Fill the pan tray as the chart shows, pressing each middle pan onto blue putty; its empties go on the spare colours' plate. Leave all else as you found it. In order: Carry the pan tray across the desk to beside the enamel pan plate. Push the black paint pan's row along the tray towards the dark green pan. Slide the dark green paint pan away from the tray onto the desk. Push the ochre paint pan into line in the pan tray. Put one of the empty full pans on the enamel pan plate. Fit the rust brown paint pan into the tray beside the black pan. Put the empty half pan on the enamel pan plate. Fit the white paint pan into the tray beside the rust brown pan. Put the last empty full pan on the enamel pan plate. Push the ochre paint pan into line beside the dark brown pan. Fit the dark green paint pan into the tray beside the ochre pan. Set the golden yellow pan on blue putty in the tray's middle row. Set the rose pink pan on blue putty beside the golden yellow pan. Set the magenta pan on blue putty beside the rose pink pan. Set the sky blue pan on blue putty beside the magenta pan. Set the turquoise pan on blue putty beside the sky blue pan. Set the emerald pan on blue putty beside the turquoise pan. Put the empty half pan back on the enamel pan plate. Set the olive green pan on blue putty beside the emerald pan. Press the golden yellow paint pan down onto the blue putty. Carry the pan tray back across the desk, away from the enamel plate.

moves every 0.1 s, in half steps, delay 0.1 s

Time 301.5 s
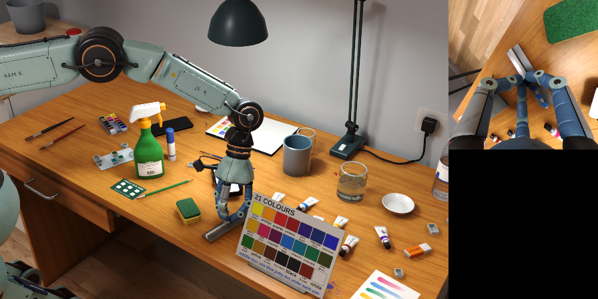C535 R498708481483591463538541583009t500490644i514505646m488504645e432611500

hold
R498498500
R500490504
R506486522496492502500
R510482544492484502500
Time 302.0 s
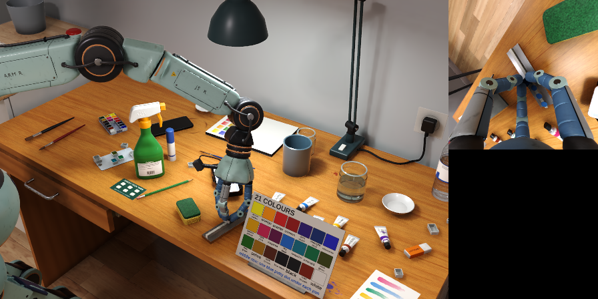C535 R498707481483591463538541583008t500490644i514505645m488503646e432610500

R514478570488476504500
R516472586486470504500
R512470598484466502500
R506466602486466500500
R497462606490466502500
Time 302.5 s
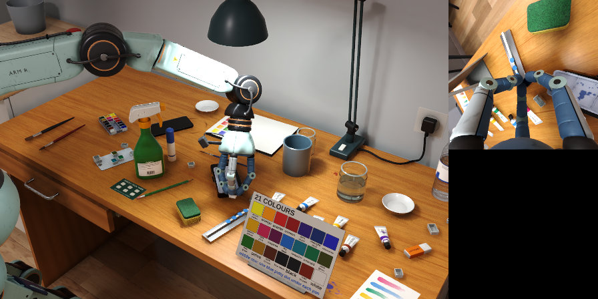C535 R502700500491586450516551585008t500490644i514505645m488503646e429613514

R488462602494468502500
R478460600498472502500
R466458596502476502500
R452458588508480504500
R438458582512484508500
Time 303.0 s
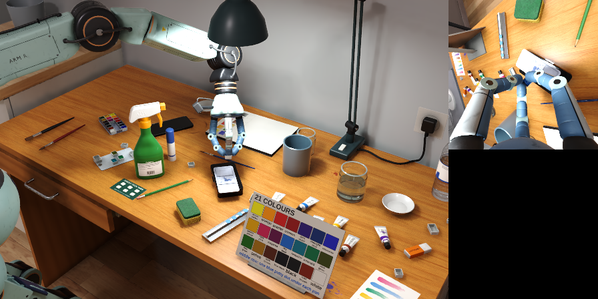C535 R498689528505584445491555583008t500490644i514505645m488503646e421603530

R432464578512488510500
R430470576510490510500
R424478576508492512500
R420484574506496512500
R418494572502500514500
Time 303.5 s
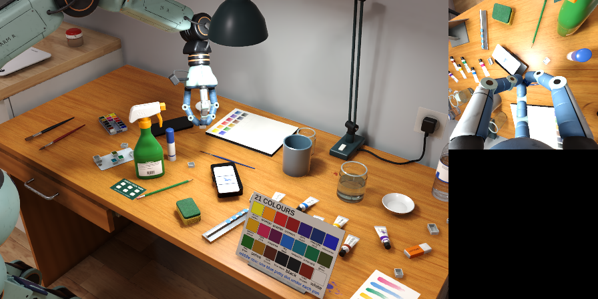C535 R479680550505589454477546586008t500490644i514505645m488503646e410587538

R416506570498502514500
R416518566496502514500
R414524564496500514500
R414530560496496510500
R414534560498492508500
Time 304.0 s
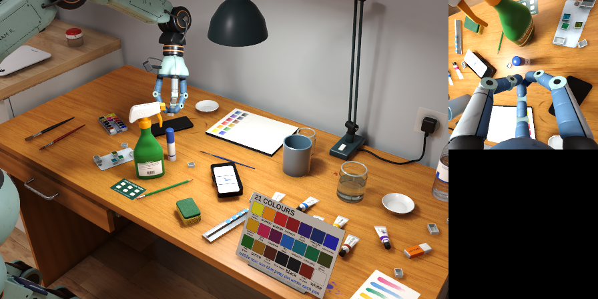C535 R455682569494588453471544585008t500490644i514505645m488503646e402587548

R414536560500488508500
R416538560500484506500
R416538560502482504500
R416540560504480504500
R416542558504480504500
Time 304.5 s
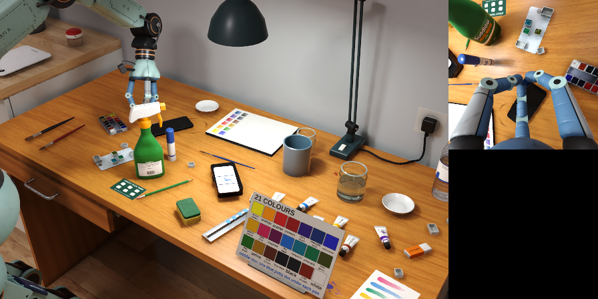C535 R432692586496587451458543580008t500490644i514505645m488503646e391590559

R416542558504478504500
R422538554504478502500
R430534548504480502500
R446528538504484502500
R464520526502490502500
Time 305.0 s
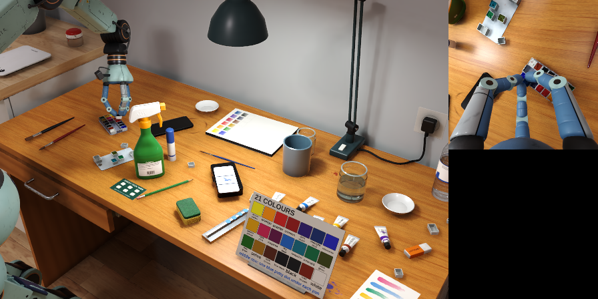C535 R410703601503588453442540571008t500490644i514505645m488503646e379594568

R482510514502494502500
hold
hold
hold
hold
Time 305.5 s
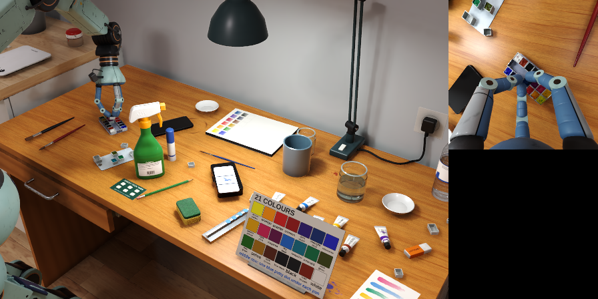C535 R405706605505589455438538568008t500490644i514505645m488503646e376596570

hold
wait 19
R518490486496504498500
R538480470490506496500
R554470458488508494500
R564464450486510492500
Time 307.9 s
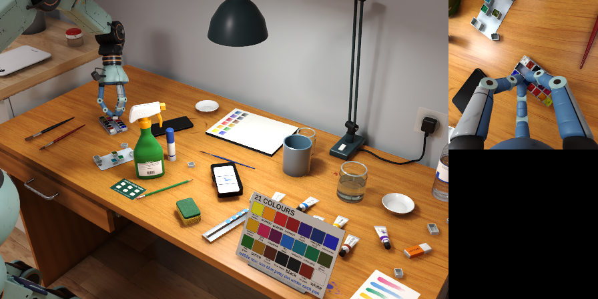C535 R409704602505587452440541569008t500490644i514505645m488503646e378595569

R574460442484510492500
R578458440484510492500
R580458440486510492500
R580460442486510494500
R582462442488508494500
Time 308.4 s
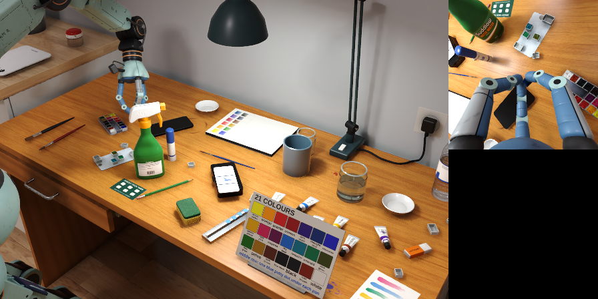C535 R429693586506580440450554568008t500490644i514505645m488503646e388593563

R582464440490508494500
R584464442494506496500
R584468442496504498500
R586472442500502498500
R586478442504500498500
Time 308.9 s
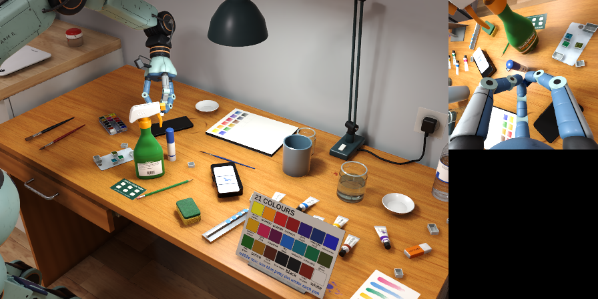C535 R452682569504575434457560567008t500490644i514505645m488503646e399593555

R586486436504500496500
R580496430500504494500
R574506424494508490500
R564518418488510490500
R554528414482514488500
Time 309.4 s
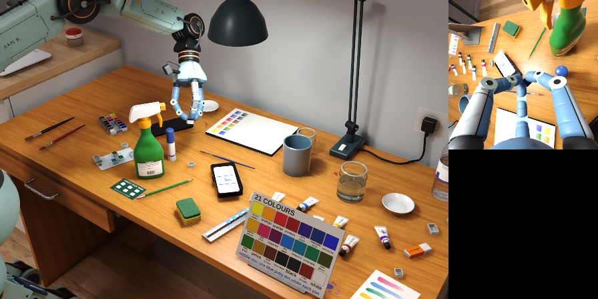C535 R475680551505575434462562569008t500490644i514505645m488503646e409596544

R548536412476518488500
R540540414474518488500
R534542414476520490500
R530542410484524490500
R528542406492526492500
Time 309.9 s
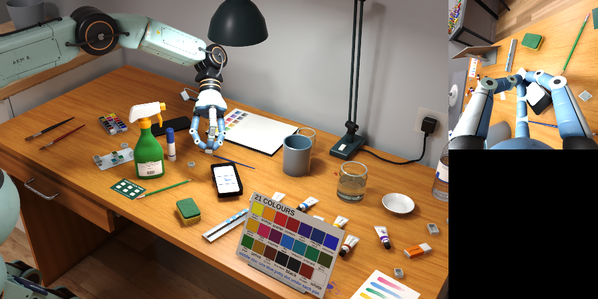C535 R487689527499560420480578559008t500490644i514505645m488503646e420614537

R524536408502528492500
R522532414512528492500
R518524422518528490500
R514520430522524488500
R510514438526522488500
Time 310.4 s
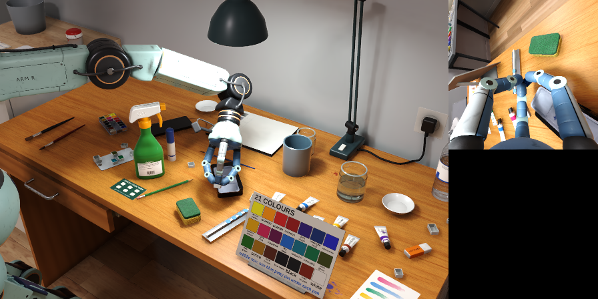C535 R493698502482565426502576565008t500490644i514505645m488503646e428626522

R508512444526522488500
R508512450526520486500
R506510452528518484500
R504506458526518484500
R502504464522516486500
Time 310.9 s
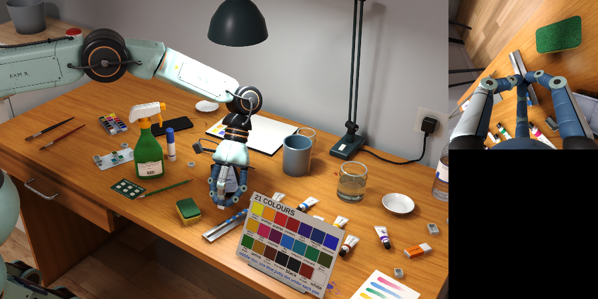C535 R495703488479583448525556579008t500490644i514505645m488503646e431613508

R502504472518510488500
R502502480512508492500
R502502490506504496500
hold
hold
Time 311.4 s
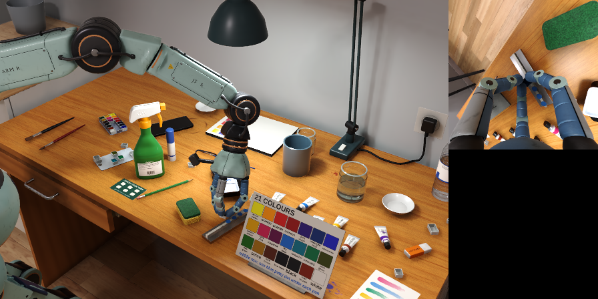C535 R496704481483591462538541583008t500490644i514505645m488503646e431605501

hold
hold
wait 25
R508510500502498500500
R514520498502496500500
R512520498
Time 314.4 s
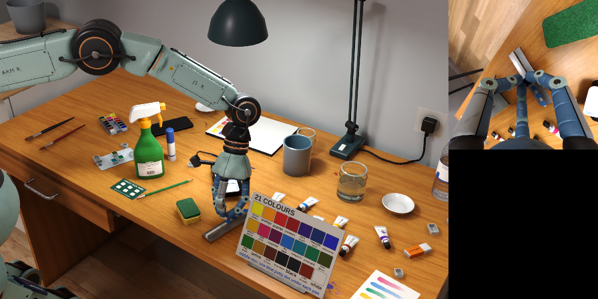C535 R497705481483591463537541584008t500490644i514505645m488503646e431607501

R504514500
R500508500
R500506500
hold
Ri493500498
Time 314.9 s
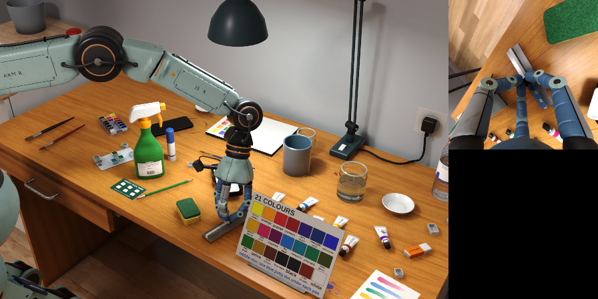C535 R498708481484591463536541584008t500490644i514504645m488502646e432610500

R500498500
R500492502
R506486522496492502500
R510482546492484502500
R514476570488476502500
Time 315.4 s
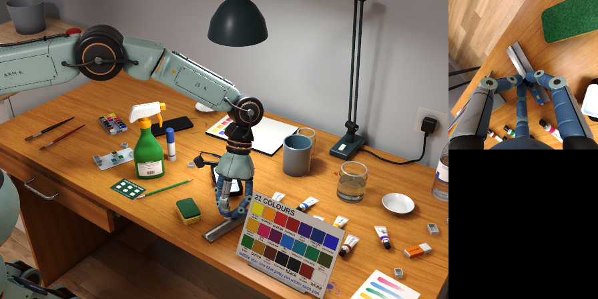C535 R499706484485591460532542585008t500490644i514505646m488503646e431610502

R516470588486470502500
R512468598486468502500
R506466602486466502500
R496462604488468502500
R488460602492470502500
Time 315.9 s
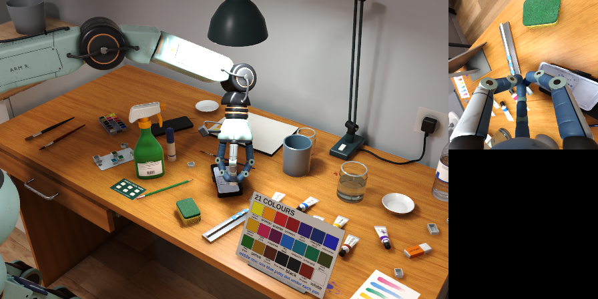C535 R502697510497584446506554584008t500490644i514505646m488503646e428611518

R476460598498472502500
R464460592504476502500
R452458586508480504500
R440458582512484506500
R432464578512488510500
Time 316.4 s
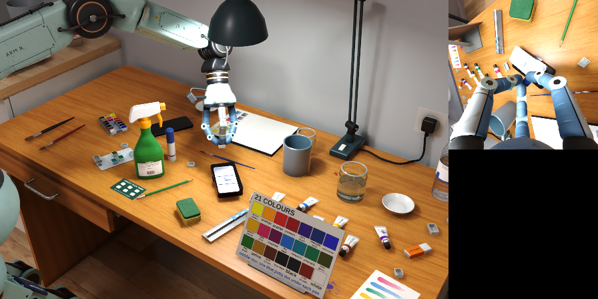C535 R493685536507585448485552584008t500490644i514506646m488503646e419598532

R428470574510490512500
R424478576508494512500
R422484574506498512500
R418496572502500514500
R416506570498502514500
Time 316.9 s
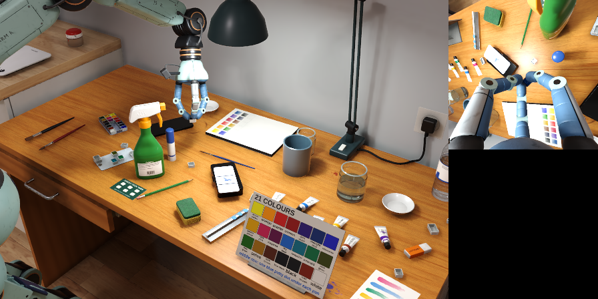C535 R472679557502589455475544586008t500490644i514506646m488503646e408585539

R414516568496502514500
R414524564496500514500
R414530560496496510500
R416534560498490508500
R414536562500486508500
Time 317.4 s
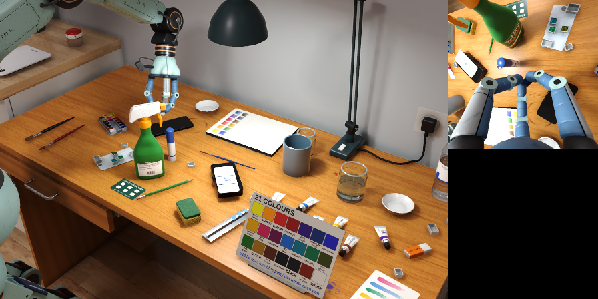C535 R448685574494587452469544584008t500490644i514506646m488503646e400587550

R414538560502484506500
R416538560502482504500
R416538560502480504500
R416540560504478504500
R418540558504478504500
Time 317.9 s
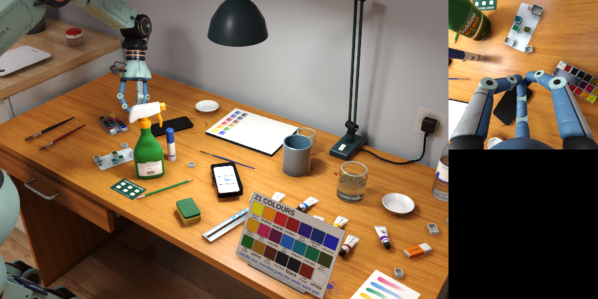C535 R424695591498588452452542577008t500490644i514506646m488503646e389590561

R424538554504478502500
R434534546504480502500
R446528536504484502500
R462520528504488502500
R480510514
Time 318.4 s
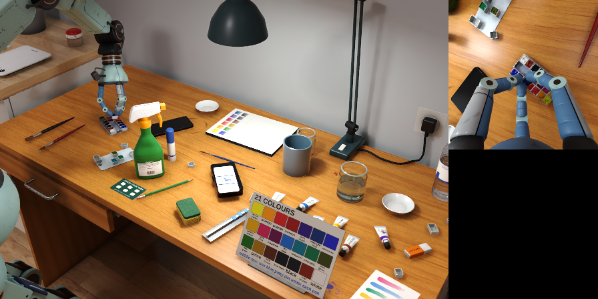C535 R406705604505589455438538568008t500490644i514506646m488503646e378595569

hold
hold
hold
hold
R500512498500496502500
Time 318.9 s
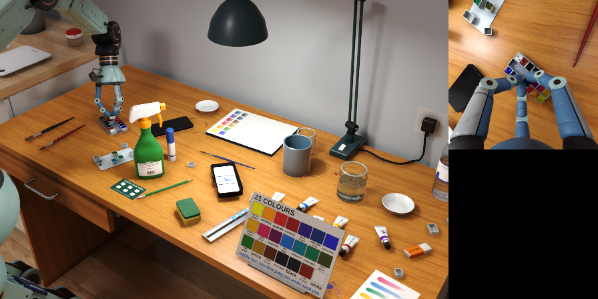C535 R405705605505589456437538568008t500490644i514506646m488503646e376595570

R498522498500492502500
R500518498500492500500
R500510500
R498506500506500494500
R498504500510500486500
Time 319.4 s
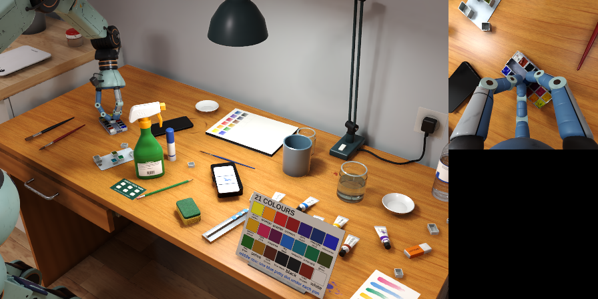C535 R405709605507590456434537565008t500490644i514506646m488503646e376597571

R494504500514500476500
R490508498518500472500
R492506498514500480500
R494504500508500490500
hold
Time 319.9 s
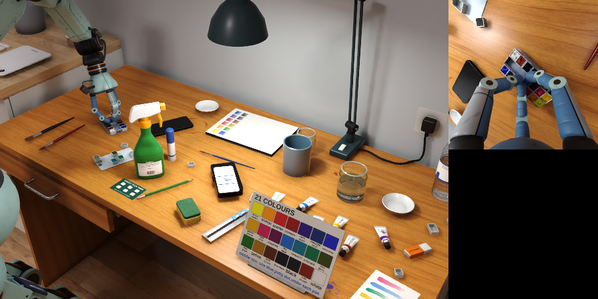C535 R403711605524591468441540570008t500490644i514505646m488503646e371589570

R500502500500500498500
hold
hold
hold
hold
hold
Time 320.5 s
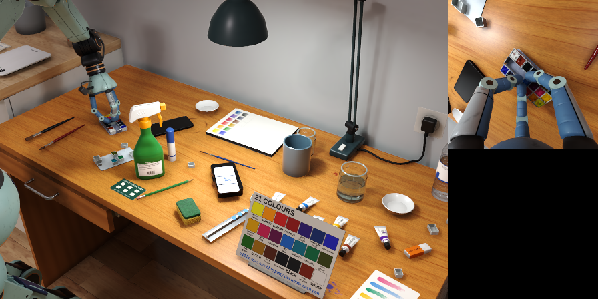C535 R403711605526591468442541570008t500490644i514505646m488503646e370589570

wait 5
Rm506500497
Rt500497501i496501498m503502498
R502502498t500492502i501504500m498505500
Rt500491502i503505501m495506501
Ri504505501m495507501
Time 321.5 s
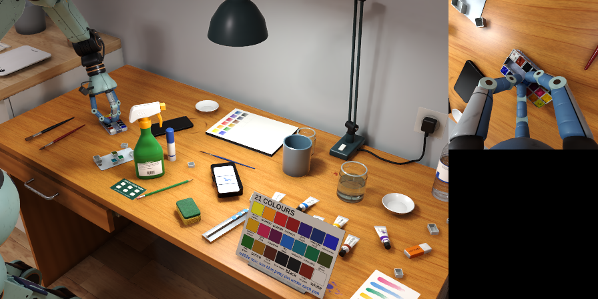C535 R403711605526591468442541570011t500488645i513505645m487504645e370589570

Rt500496501i505505502m495507502
Ri505506502m495507502
R500500500i505506502m495506502
R500498500i505506503m494506503
R500492500i505505503m495506503
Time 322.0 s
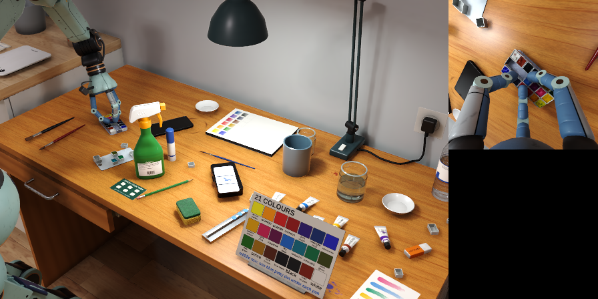C535 R404711605526591468442541570020t500480647i515509645m485509645e371588569

R500486496500504500500
R504484482500518500500i502501501m498502501
R508480464500534500500i498498499m502497499
R512478450500548500500i497497499
R512476440500556500500
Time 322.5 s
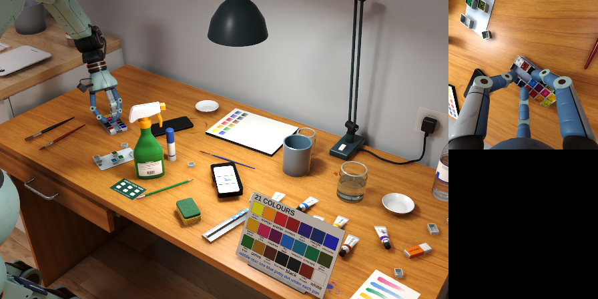C535 R404707601521591465452541578029t500480647i520513648m480513648e372585567

R514480432500562500500m502498499
R514484428498564500500i499499499
R514490426498564500500
R516496426500566500500
R516502424500566502500
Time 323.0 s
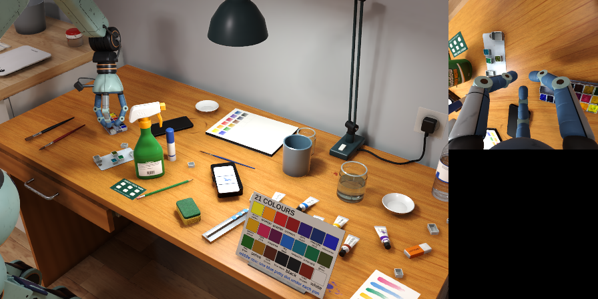C535 R407702582499591459503541591023t500480647i517510647m483510647e381578559

R516506424500564502500
R514512426498564500500
R514516430498562500500
R512520434500558500500
R510520444500550500500
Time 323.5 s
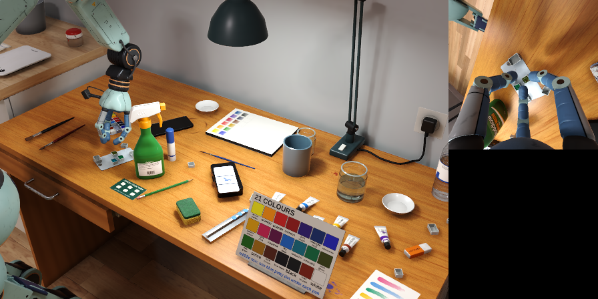C535 R411705562475591467555541572023t500480647i517510646m483510647e393575547

R508516460500536500500
R506512474500524500500
R502506486500512500500
hold
hold
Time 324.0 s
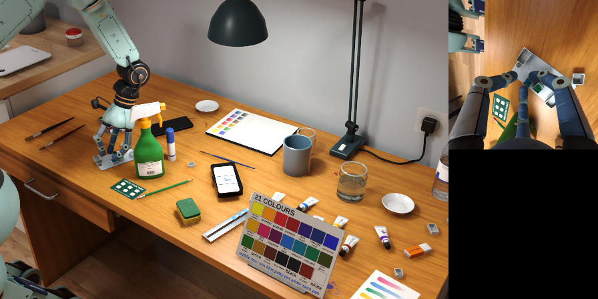C535 R412708552466591477575541552023t500480647i517510646m483510647e399575541

R504504494
R508508486498500500500
R506510490
R502512496
R498510500
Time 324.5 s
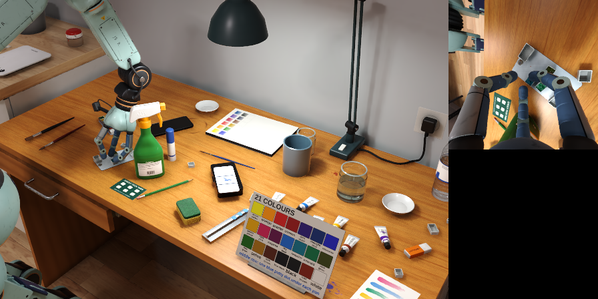C535 R413710550466591476575541551023t500480647i517510646m483510647e401577541

R498508500
hold
R500502500
hold
hold
R502500500t500505500i496498500m504497500
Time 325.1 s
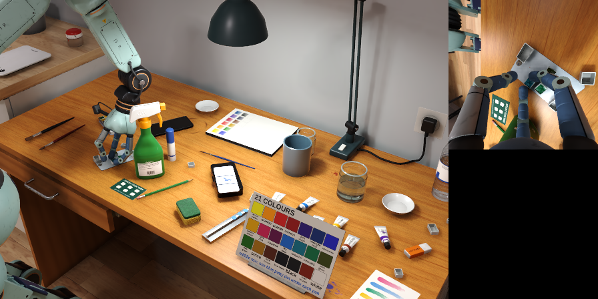C535 R413712550466591476575541552023t500480647i517510646m483510647e401578541

R502502502
R502502502t500505500i496498500m504498500
Rt500501500i499499500m501500500
Rt500503498i495498497m505498497
Rt500504497i493497496m507497496
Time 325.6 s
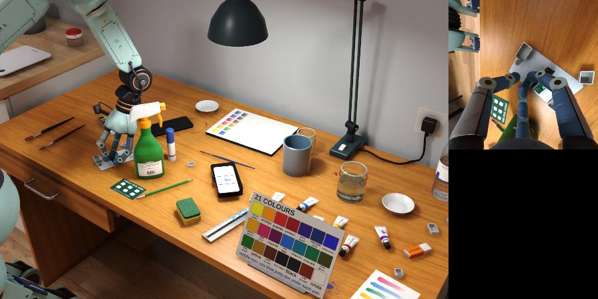C535 R414712550466591476575541552016t500485647i514508647m485508647e401578541

R502500500t500505497i492496496m508496496
Rt500503499
Rt500502500i494498498
R500496500
R500484502
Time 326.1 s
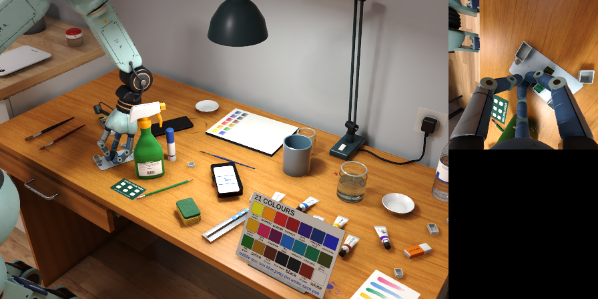C535 R414712550466591476575541552009t500490644i513505646m487505645e401578541

R502474504
R516470516498498502500
R532470532494496504500
R552464550492494504500
R564458558490494506500
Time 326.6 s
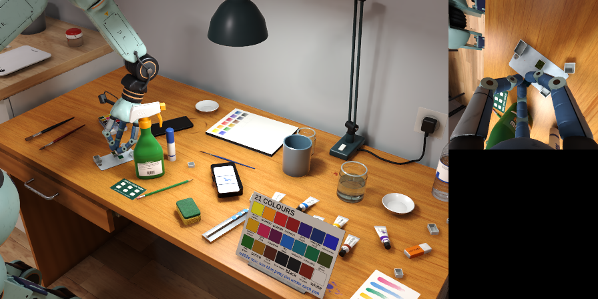C535 R419704555465590473573544552009t500490644i513505646m487504645e400577541

R574452558488492506500
R580450552490488504500
R586448544492482504500
R590450532492478502500
R596454510496474498500
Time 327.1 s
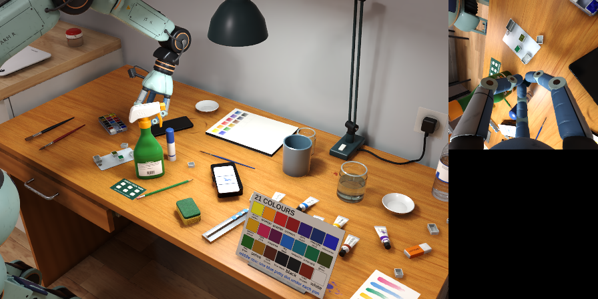C535 R441690569465585461565552556009t500490644i513505646m487504645e405589546

R596458488500470494500
R592466464506466492500
R584476444508464492500
R580484430508464494500
R578490424506466496500
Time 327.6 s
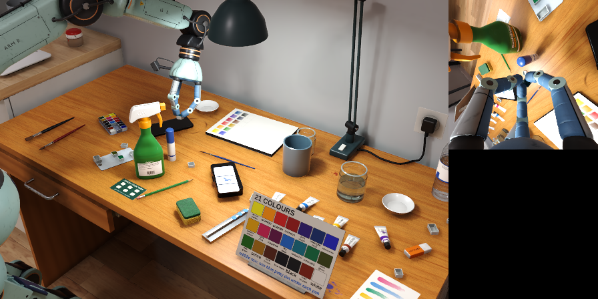C535 R466681561482588456548547574009t500490644i513505646m487504645e410595543

R578500422500468498500
R576510422492474498500
R568526426482482500500
R560538428472490504500
R552548422472496504500
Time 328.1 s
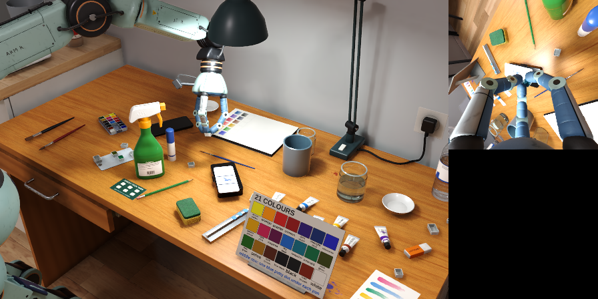C535 R486683539493584447529553580009t500490644i513505646m487504645e417599534

R544552414480500504500
R536548408494502502500
R532542402506502502500
R528536398516500502500
R524532398522500502500
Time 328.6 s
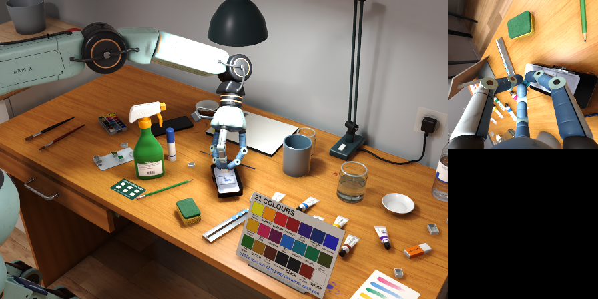C535 R497696514490580441527560576009t500490644i513505646m487504645e426617525

R522526404524502500500
R520524414524502500500
R514516434520502500500
R510512452516500500500
R504506476508500500500
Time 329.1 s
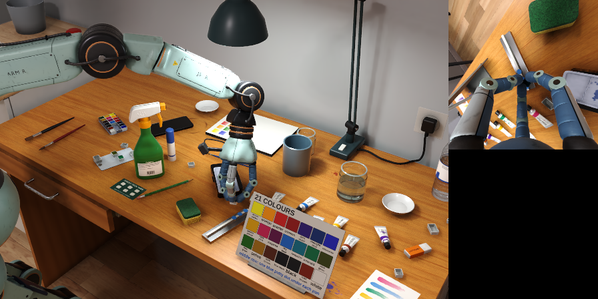C535 R502703491488590459528543586009t500490644i513505646m487504645e431612507

hold
R500500500
hold
hold
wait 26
R498512480
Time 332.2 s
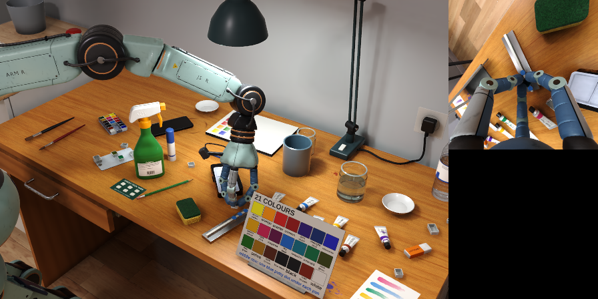C535 R503703490488591460528541587009t500490644i513505646m487504645e431611505

R496522464502500502500
R498522472
R500514492
R500508500
hold
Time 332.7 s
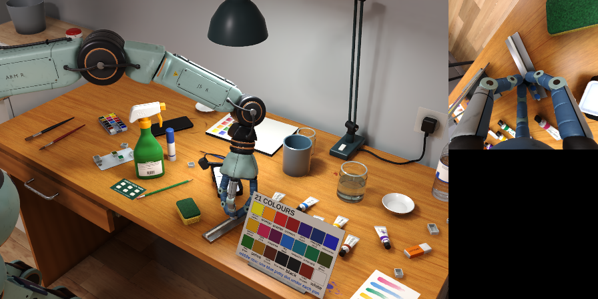C535 R502707484487591461527541587009t500490644i513505646m487504645e432613502

R500504500
hold
R500496500
R500490502498498500500
R506486516496492500500
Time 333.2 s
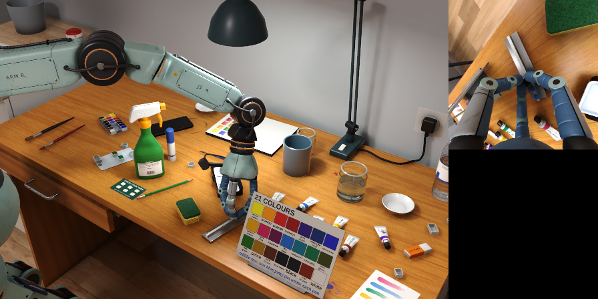C535 R502707485487591461527541587008t500491644i513504646m487504645e432613502

R512486534494484500500
R516484550492474500500
R518480562490468500500
R516478572488466500500
R516476576488464500500
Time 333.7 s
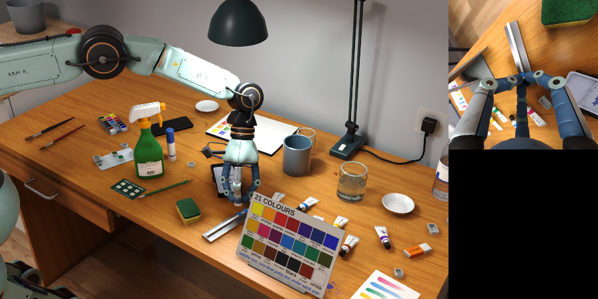C535 R506703495495589454511546588008t500490644i513505646m487504645e430613510

R512474580490464500500
R506470582490464498500
R498466588492464498500
R490462594494464500500
R476460594498468502500
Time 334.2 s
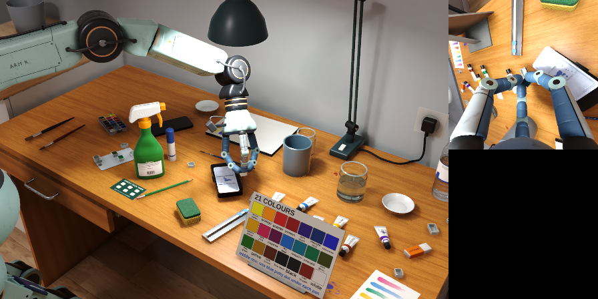C535 R508695517513584447482555582008t500490644i513505646m487504645e425608523

R464458592504474504500
R446456584508484508500
R436458574510492510500
R428464570510496512500
R424472568508498514500
